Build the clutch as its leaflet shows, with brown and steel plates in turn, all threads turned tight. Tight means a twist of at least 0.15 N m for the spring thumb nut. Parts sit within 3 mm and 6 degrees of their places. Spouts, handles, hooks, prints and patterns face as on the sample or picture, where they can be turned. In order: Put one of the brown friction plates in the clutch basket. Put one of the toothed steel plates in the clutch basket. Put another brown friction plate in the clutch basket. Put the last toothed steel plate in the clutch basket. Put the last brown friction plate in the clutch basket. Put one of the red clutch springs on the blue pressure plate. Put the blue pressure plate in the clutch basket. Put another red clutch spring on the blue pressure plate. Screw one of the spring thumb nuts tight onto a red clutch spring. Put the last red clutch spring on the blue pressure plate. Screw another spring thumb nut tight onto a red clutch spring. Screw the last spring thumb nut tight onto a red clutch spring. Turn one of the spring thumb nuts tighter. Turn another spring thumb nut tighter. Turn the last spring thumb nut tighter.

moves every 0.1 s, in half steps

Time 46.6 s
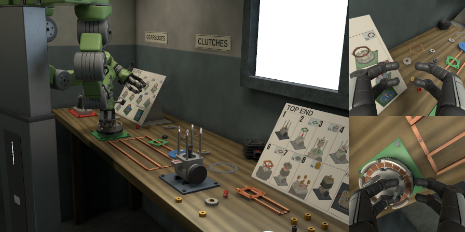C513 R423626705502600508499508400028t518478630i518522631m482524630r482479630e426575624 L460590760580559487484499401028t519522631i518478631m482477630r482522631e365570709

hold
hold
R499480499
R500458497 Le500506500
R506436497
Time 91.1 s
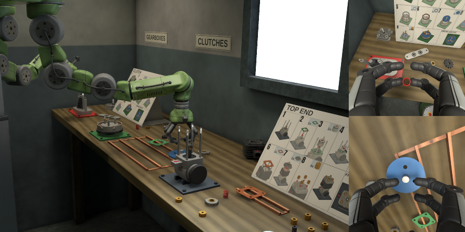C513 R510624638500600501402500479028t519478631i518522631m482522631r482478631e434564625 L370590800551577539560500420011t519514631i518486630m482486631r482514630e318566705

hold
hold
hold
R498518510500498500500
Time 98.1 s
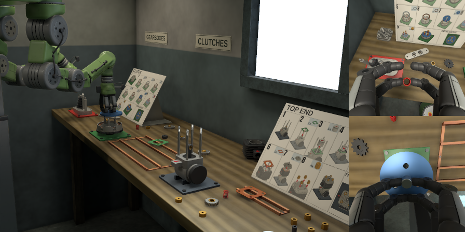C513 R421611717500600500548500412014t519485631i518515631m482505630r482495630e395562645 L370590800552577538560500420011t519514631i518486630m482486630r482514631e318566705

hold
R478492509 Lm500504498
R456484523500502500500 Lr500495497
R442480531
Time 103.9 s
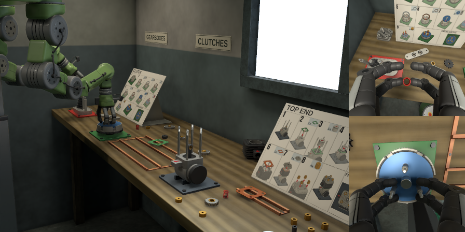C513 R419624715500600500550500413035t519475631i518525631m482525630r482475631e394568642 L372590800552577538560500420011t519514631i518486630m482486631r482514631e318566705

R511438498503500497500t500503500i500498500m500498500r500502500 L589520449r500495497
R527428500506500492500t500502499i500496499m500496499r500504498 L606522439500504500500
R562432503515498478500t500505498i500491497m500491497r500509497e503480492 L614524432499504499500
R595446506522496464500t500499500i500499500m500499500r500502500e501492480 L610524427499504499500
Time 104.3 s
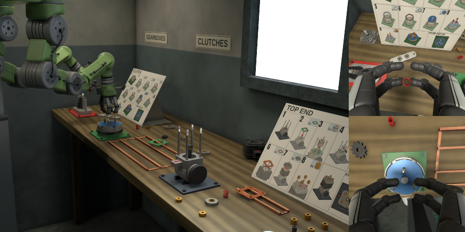C513 R423612715505600503550501413027t519479630i518521630m482521630r482479630e394564641 L389594790552577537558500419011t519514631i518486630m482486630r482514630e322568701

R613456505526496457500t500499501i500502501m500502501r500497501e503510476 L602524418e512504489
R617458507528498456500r500494502e501510486 L589522408500504500500e511512474
R619458508528498456500 L577520397501504499500m500505498
R617456510528496456500m500501501 L569518389500506497500r500496498
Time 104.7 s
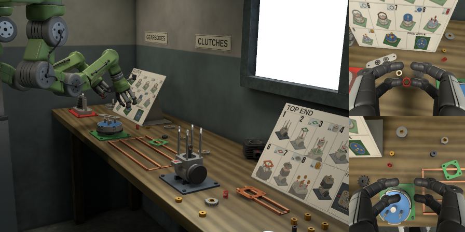C513 R450602718535591523552501415027t519478630i518521630m482521630r482478630e395565636 L412600770553577536556500417011t519514631i518486630m482486630r482514630e324570695

R616458508528498453500 L559518381
R611462510526498455500 L555516377500504500500
R597466509523498460500 L554516378500504500500
R583470508521498467500 L552516382500506500500
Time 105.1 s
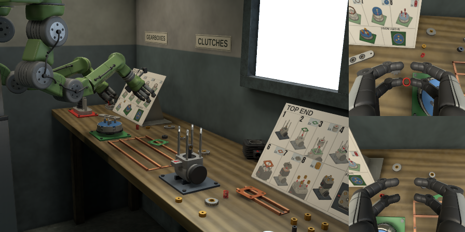C513 R474593720559571538554500416027t519478630i518522630m482522631r482478630e396570634 L424604745554577535554500416011t519514631i518486630m482486630r482514630e323571689

R563478504515498475500 L546516393m500505499
R544484504512500481500 L538514408500504500500
R521492502506500489500 L527510432r500496499
L518506451
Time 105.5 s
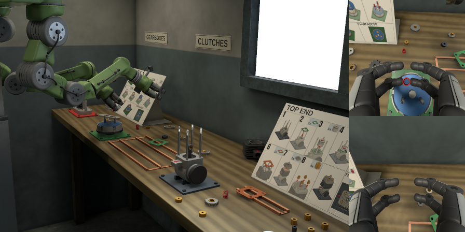C513 R484590721567559544555500416027t519478630i518522630m482522631r482478630e398573634 L433607726555577534552501415011t519514631i518486630m482486631r482514630e324572686

L508502473499502499500
hold
hold
Lm500504497r500495498
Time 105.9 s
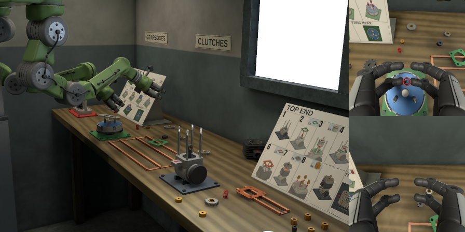C513 R484590721567559544555500416027t519478630i518522630m482522631r482478630e398573634 L434607723555576533551500414011t519514631i518486630m482486631r482514631e325572686

hold
hold
R499498499
hold
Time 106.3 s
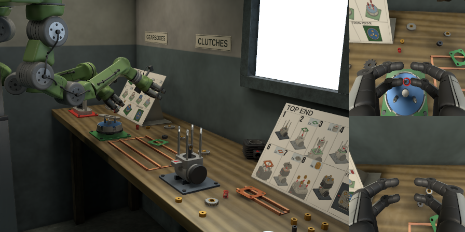C513 R484590721567559544555500416027t519478630i518522630m482522631r482478630e398573634 L434607723555577533551500414011t519514631i518486630m482486630r482514631e325572686

L497498503r500495497
R497498500
hold
hold
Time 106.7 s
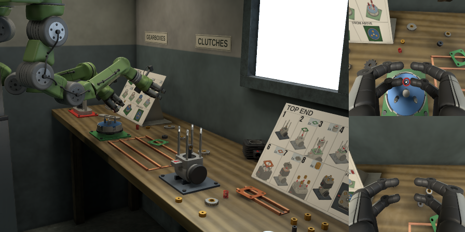C513 R484590722567559544555500416027t519478630i518522630m482522631r482478630e398573634 L434607723555577533551500414011t519514631i518486630m482486630r482514630e325572686

Lm500505498
L497502497r500496498
L496516498
L494532497
L496536498
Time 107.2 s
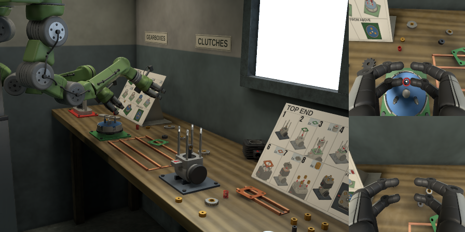C513 R484590722567559544555500416027t519478630i518522630m482522631r482478630e398573634 L433612723555577533551500414011t519514631i518486630m482486630r482514630e324573686

L496530498
L499526499
L499528499
L499526499
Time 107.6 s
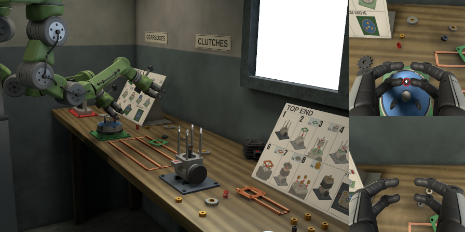C513 R484590722567559544555500416027t519478630i518522630m482522631r482478630e398573634 L433618723555577533551500414011t519514631i518486630m482486630r482514630e324574686

L497524500m500505499r500496499
L497514500
hold
Lm500505498
hold
Lt500503500i500497500m500502498r500498498
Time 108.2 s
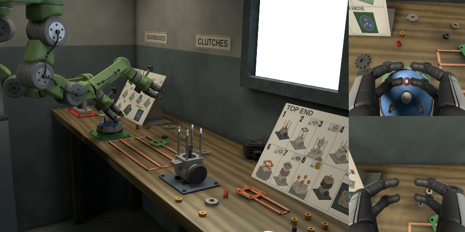C513 R484590722567559544555500416027t519478630i518522630m482522631r482478630e398573634 L433620723555577533551500414011t519514631i518486630m482486631r482514631e323575686

Lt500508500i500492500m500495498r500505498
Lt500509500i500491500m500493498r500507498
Lm500492499r500508499
Lm500494501r500506501
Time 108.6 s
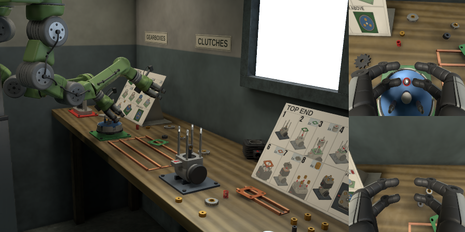C513 R484590722567559544555500416027t519478630i518522630m482522631r482478630e398573634 L433620723555577533551500414026t519522631i518479631m482481629r482519629e323575686

Lr500503501
Lr500501501
hold
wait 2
L499480499
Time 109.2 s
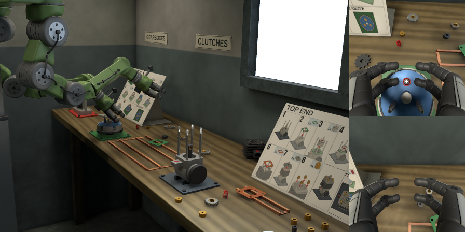C513 R484590722567559544555500416027t519478630i518522630m482522631r482478630e398573634 L433620723555577533551500414030t519523631i518477631m482477630r482523630e323575686

L500462500
L507448505500506500500
L514454512497516500500
L533480527496532496500
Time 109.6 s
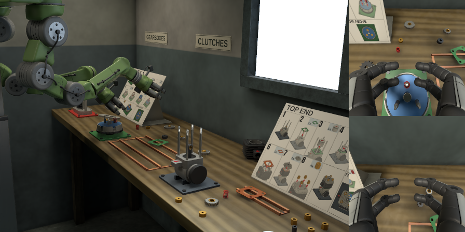C513 R484590721568559544555500416027t519478630i518522630m482522631r482478630e398573634 L436611725558577528545499411030t519523631i518477631m482477630r482523630e325573687

L549514539496546493500
L557530548498552489500
L559530550499552484500
L556530547501550480500
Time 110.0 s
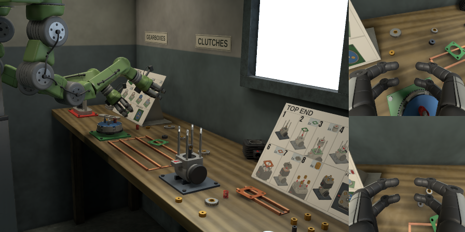C513 R484590722567559544555500416027t519478630i518522630m482522631r482478630e398573634 L448617734570572504510495401030t519523631i518477631m482477630r482523630e334574694

L553528544501548477500
L545524540503542476500
L535520536504534478500
L523516528504524483500
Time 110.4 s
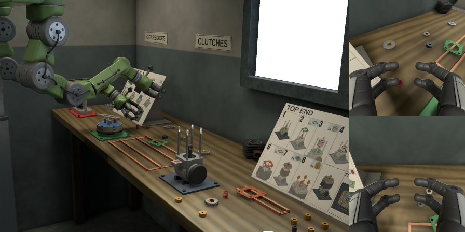C513 R484590722567559544555500416027t519478630i518522630m482522631r482478630e397573634 L457622741578560484481498402030t519523631i518477631m482477630r482523630e345574706

L513510520503518489500
L504504510502510493500
L500500503
hold
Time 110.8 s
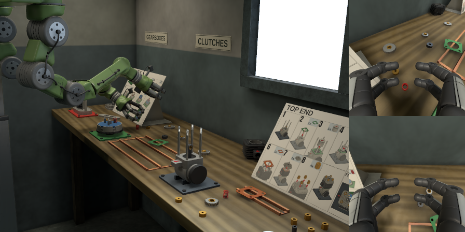C513 R484590722567559544555500416027t519478630i518522630m482522631r482478630e397573634 L459622743579557480475500403030t519523631i518477631m482477630r482523630e348574710

hold
L499500499
hold
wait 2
L496518501
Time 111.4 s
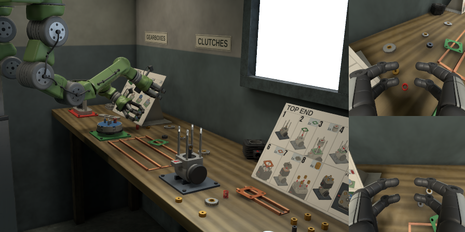C513 R484590722567559544555500416027t519478630i518522630m482522631r482478630e397573634 L459623743579557480476500403030t519523631i518477631m482477630r482523630e348574710

L494538505501498499500
L496542504
L499532501
L499528499
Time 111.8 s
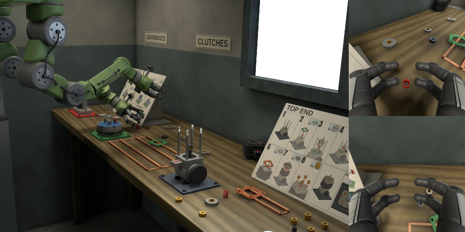C513 R484590722567559544555500416027t519478630i518522630m482522631r482478630e397573634 L458630744580557481476500403030t519523631i518477631m482477630r482523630e349575711

L497524500
L497514500
hold
hold
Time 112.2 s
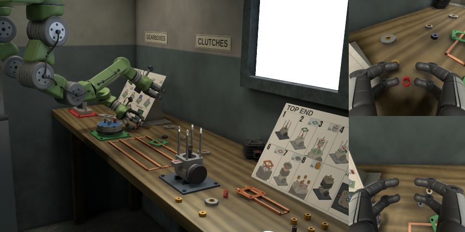C513 R484590722567559544555500416027t519478630i518522630m482522631r482478630e397573634 L458634744580557481476500403030t519523631i518477631m482477630r482523630e349575712

hold
Lt500494500i500505500m500504501r500495501
hold
L499498499i500505500m500505500r500495500
Lt500497500i500505500m500505500r500495500
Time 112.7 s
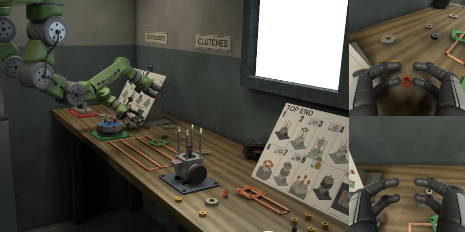C513 R484590722567559544555500416027t519478630i518522630m482522631r482478630e397573634 L458634744580557481476500403020t519518631i518481631m482481631r482519631e349575711

Li500505500m500505500r500495500
Lt500498500m500504500
Lt500501499i500501499m500501499r500499499
Lt500499498i500503498m500504497r500496497
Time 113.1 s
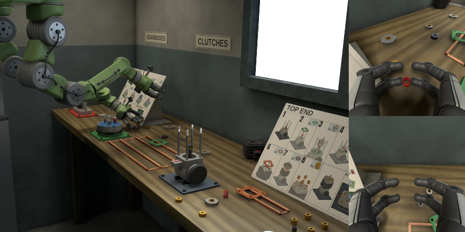C513 R484590722567559544555500416027t519478630i518522630m482522631r482478630e397573634 L458634744580557481476500403014t519516631i518486630m482485631r482515631e349575711

Lt500498498i500505497m500506496r500494496
Lm500506497r500494497
Lt500497500i500504499m500506498r500494498
Lt500498500
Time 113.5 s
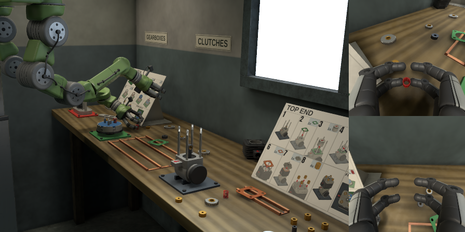C513 R484590722567559544555500416027t519478630i518522630m482522631r482478630e397573634 L458634744580557481476500403006t519513629i518491628m482486630r482514630e349575711

Lr500494498
L499492499t500501502i500495503m500500501r500500501
L499484499
L497464497
L494444497500502500500m500501500
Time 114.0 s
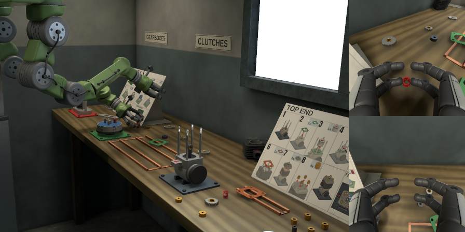C513 R484590722567559544555500416027t519478630i518522630m482522631r482478630e397573634 L459632744580557481476500403010t519514631i518487630m482485631r482515631e348575711

L479430486501510501500
L452430471503524503500m500502500
L426436454503536503500
L409440445501544501500
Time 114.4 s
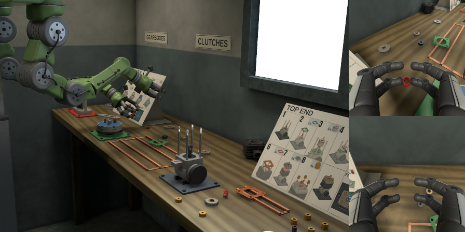C513 R484590722567559544555500416027t519478630i518522630m482522631r482478630e397573634 L450617739576559471463502407012t519514631i518486631m482485631r482515631e342574708

L401448439500544500500m500502499r500498499
L401456436499540499500
L410468436496530498500m500502499
L422480444496520498500m500503499
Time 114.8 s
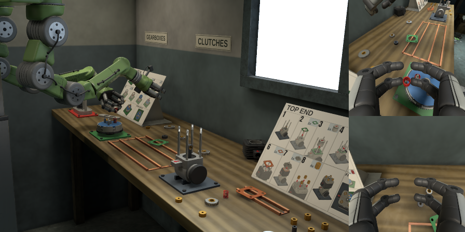C513 R484590722567559544555500416027t519478630i518522630m482522631r482478630e397573634 L430607726566558453441502419012t519514631i518486631m482485631r482515631e332574702

L437490452
L454496461496504501500
L470500473m500502498r500497498
hold
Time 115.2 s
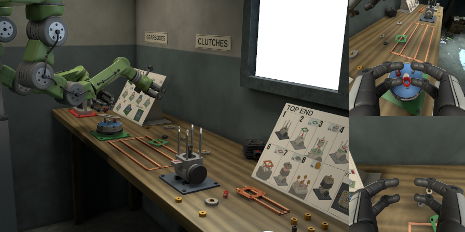C513 R484590721568559544555500416027t519478630i518522630m482522631r482478630e398573634 L420606718564558450438501422012t519514631i518486631m482486631r482515631e325575696

hold
hold
Lm500503499
hold
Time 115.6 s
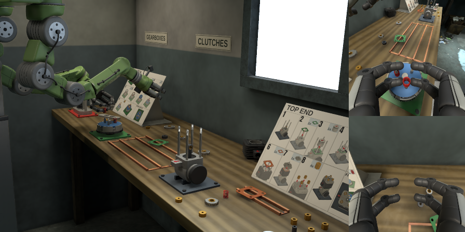C513 R484590722567559544555500416027t519478630i518522630m482522631r482478630e398573634 L420606718564557449438500422012t519514631i518486631m482485630r482514630e325575696

hold
L499514499500502500500
L501532499500504500500r500497499
L501536499
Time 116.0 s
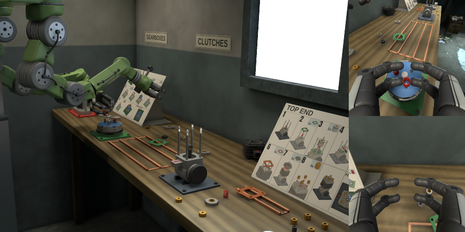C513 R484590722568559544555500416027t519478630i518522630m482522631r482478630e398573634 L420610717563557448436500423012t519514631i518486631m482485631r482514630e325575696

L499530499500502500500m500504499
L497526497
L499524499
L499526499
